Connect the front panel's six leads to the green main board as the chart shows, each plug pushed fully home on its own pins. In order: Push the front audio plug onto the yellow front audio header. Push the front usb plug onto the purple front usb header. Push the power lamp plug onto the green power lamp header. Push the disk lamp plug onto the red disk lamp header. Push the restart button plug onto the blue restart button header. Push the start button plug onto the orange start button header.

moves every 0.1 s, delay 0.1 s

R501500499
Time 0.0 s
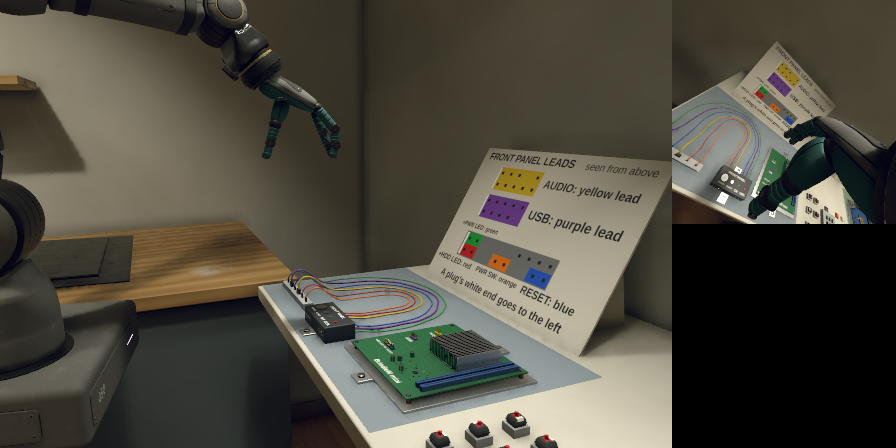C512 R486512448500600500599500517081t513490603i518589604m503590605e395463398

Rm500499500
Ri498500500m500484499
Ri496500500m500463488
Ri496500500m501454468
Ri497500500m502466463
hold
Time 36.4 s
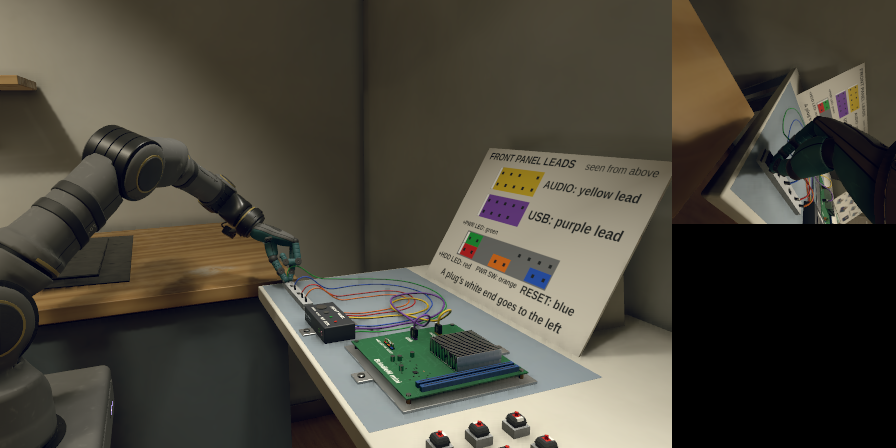C512 R475576496520590462596488524000t512533605i515543605m505536558e426514430

hold
R501498499
R501494499m500500498
R501487499t501513496i501491497m500500498
R501481498t501514495i501490496m500500498
R504476492t502510497i501492497m500501498
R509473482t502508498i501494498m500501500
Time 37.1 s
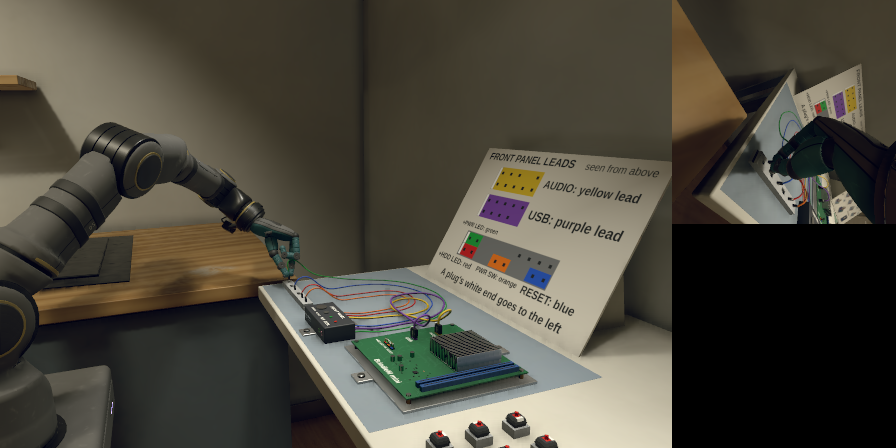C512 R475572495520590462596488524000t512534605i514544606m505537554e425513430

R517476469m500500501e503477472
R525485456m500500502
R531493447m500500502
R532498444
R532499443t502509497i501492497
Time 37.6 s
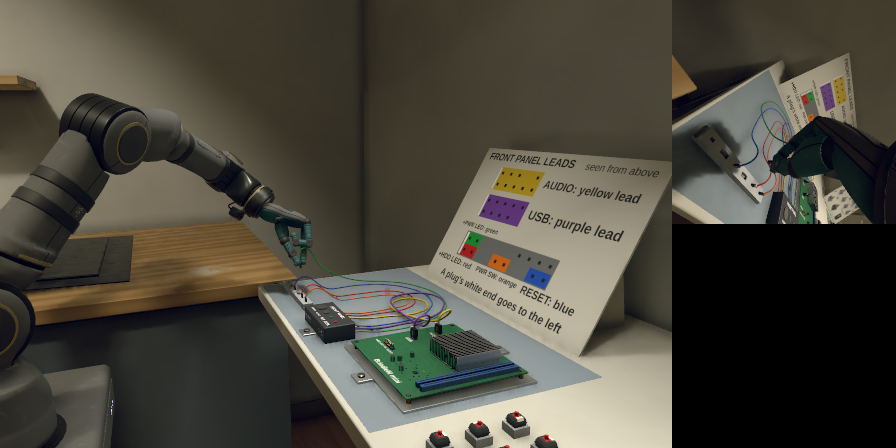C512 R483564480521590462596488524000t512534605i514544606m505537555e425502417

R533498443t502510497i501491497
R533498442t502511496i501490496m500500499
R532498443t502512496i502489496m500500498
R532499443t502513496i502488496
R533498444t502513495m500500498
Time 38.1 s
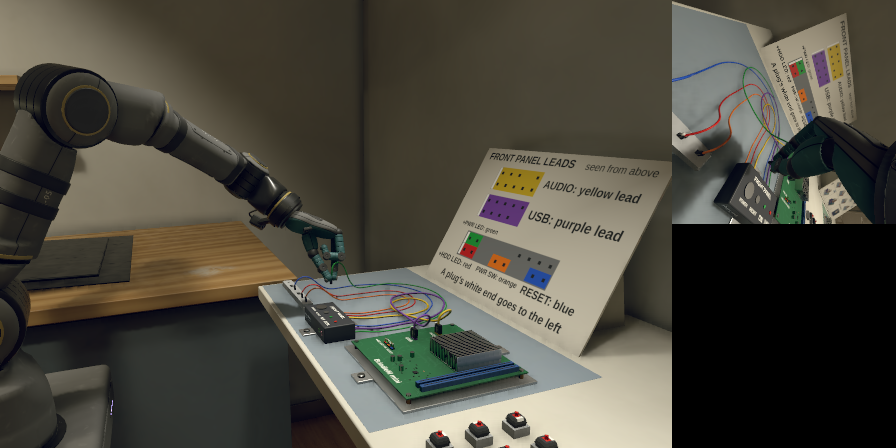C512 R498564454520590462596488524000t511534605i514544606m505537555e421494403

R532498444t502512496i501489496
R531498446t502514495i502488495
R527502453t502513496i502489496
R522507464t502512496i502490496
R516512475i502489496
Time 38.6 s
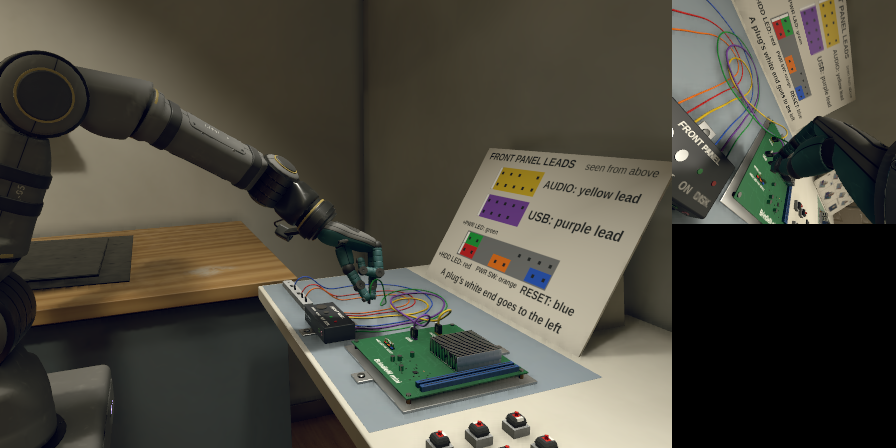C512 R511563428520590462596488524000t511534605i514544606m505537553e419492395

R511516485t502509497i501492497
R506514491t502508498i501493498m500500501
R503511496m500500502
Rm500500503
R501503500
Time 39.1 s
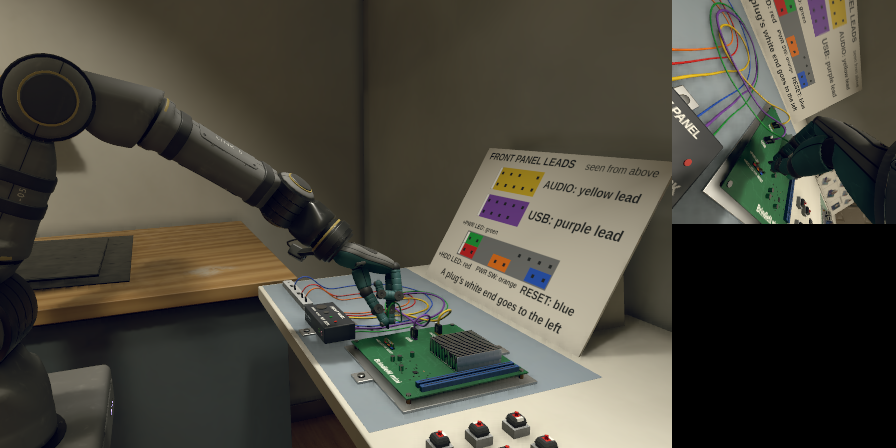C512 R516569421520590462596488524000t511534605i514545606m505537554e422493394

hold
R500500500
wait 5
R500500500
hold
hold
R500502501502502500500
R500503501504505500500
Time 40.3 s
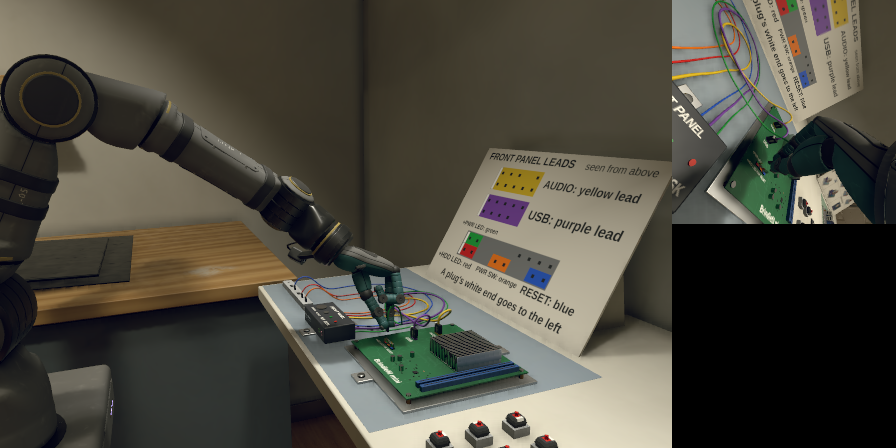C512 R516570421520590462596488524000t511534605i514545606m505537556e422493395

R500504501
R500505500
R501505499
R502504499
R501503499
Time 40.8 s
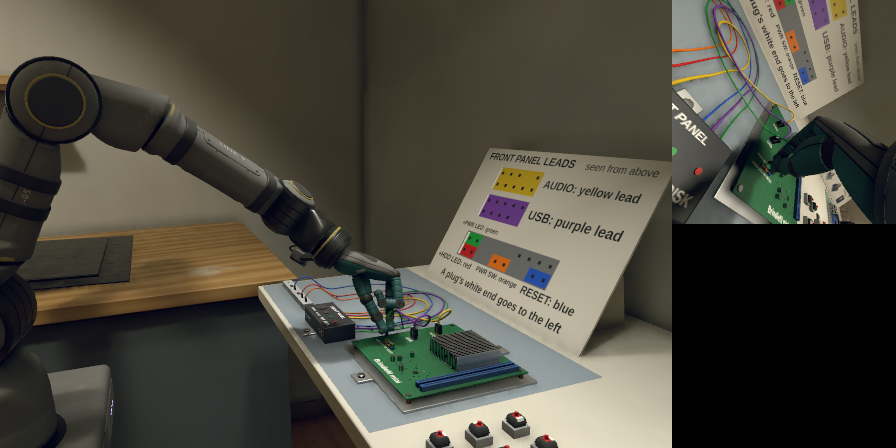C512 R516572421519592464597487519000t511534605i514545606m505537556e423494395

R500503499
hold
R500502500
hold
hold
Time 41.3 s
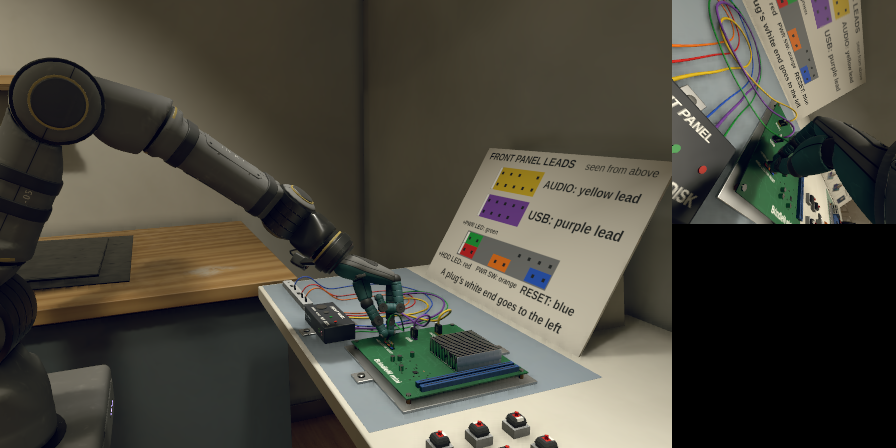C512 R516573421519591464597487519000t511534605i514545606m505537556e423494395

hold
R501499499508501503500
R501499498515502506500
R502499497519503507500
R502499497520503508500
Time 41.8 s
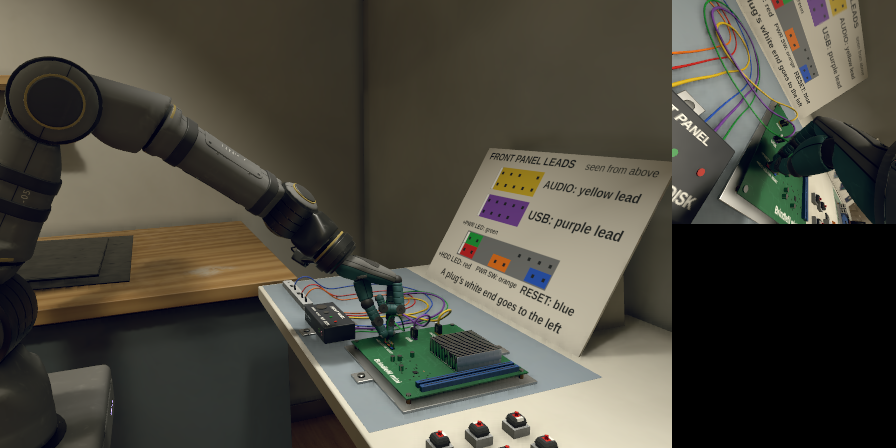C512 R516573421514596475598490516000t511534605i514545606m505537556e423493393

R502500497520503508500
R501499497519502507500
R501499498513501504500
R501500499506501502500
hold
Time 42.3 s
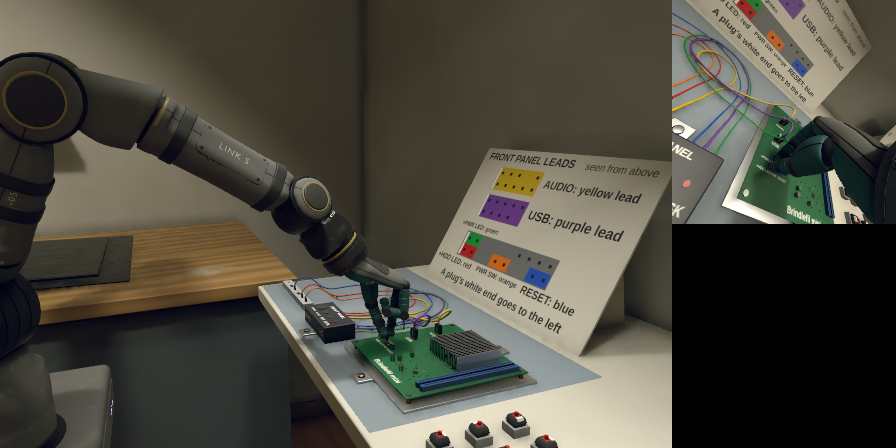C512 R516573421505600501599495511000t511534605i514545606m505537556e423493388

hold
hold
R500501500
R500502500
R500503500
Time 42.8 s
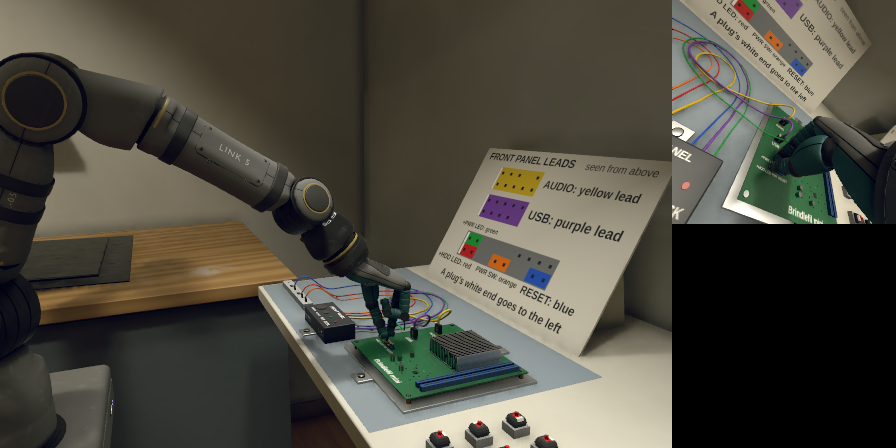C512 R516574421504600501599496510000t511534605i514545606m505537556e423493388

R500503500i501492497
R500503501t502510497i501491497
Rt502511496i501490496m500500499
Rt503512496i502489496m500500498
R501501499t503513496i502488496
Rt503514495i502487495m500500498
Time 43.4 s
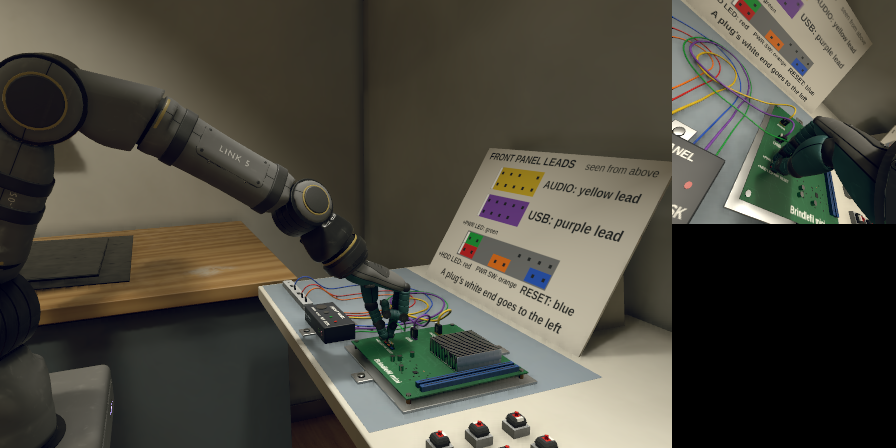C512 R516574421504600501599496510000t510535605i514545606m505537555e423493388

hold
hold
Rt501497500i501500500
Rt501498500i501500500m500500501
Rt502498500i500499500
Rt502496500i500499500
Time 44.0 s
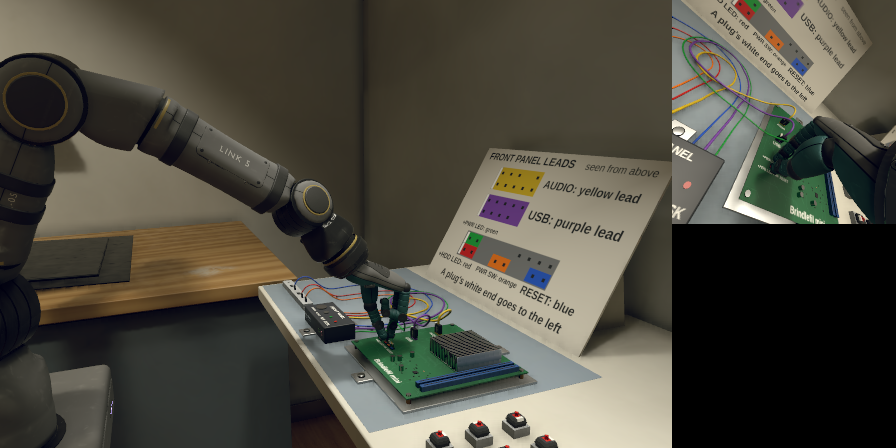C512 R516574421504600501599496510000t510533605i514545606m505537553e424493388

R500500500t502495501
Rt501492501
Rt499497501
Rt498500500
Rt498502500
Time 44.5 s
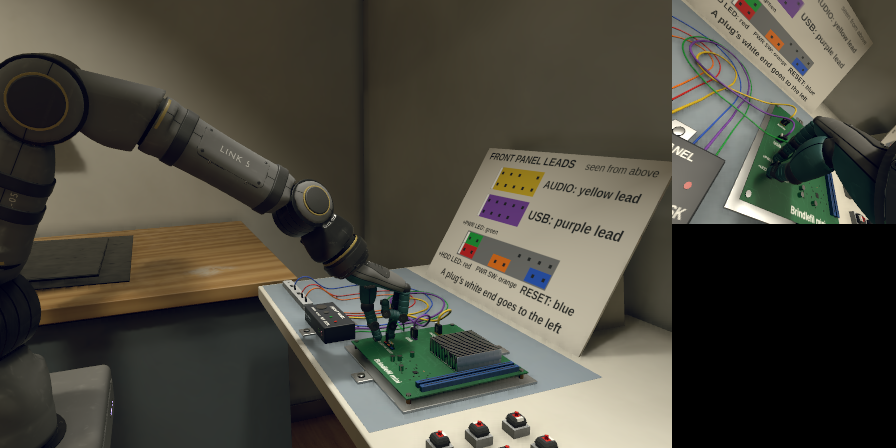C512 R516574421504600501599496510003t511526606i514545606m505537554e424493388

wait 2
R501498500499500500500e501501497
R501497501497500499500
R501495502491500497500
R499494503486500495500
R498492504483499493500
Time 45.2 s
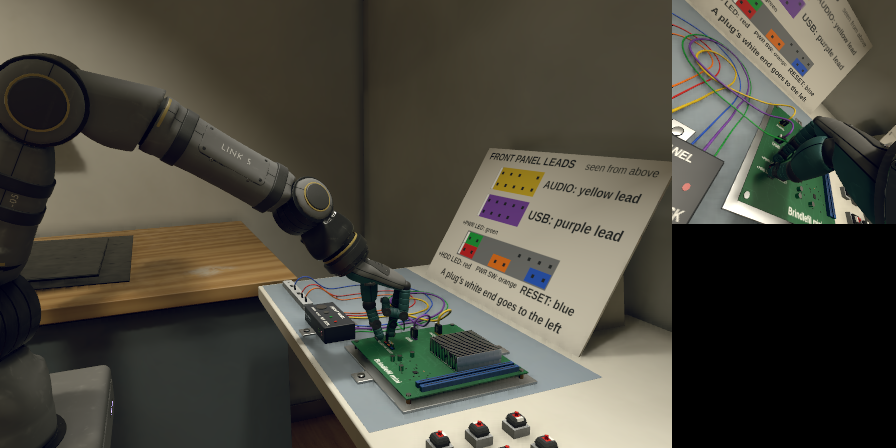C512 R516573421506600494599494510001t510528606i514545606m505537554e423493390

R498491504482500493500
R497490505483500493500t500500499
R496490505485500494500t500499499
R496492505489500496500
R497494503494500498500t500499499
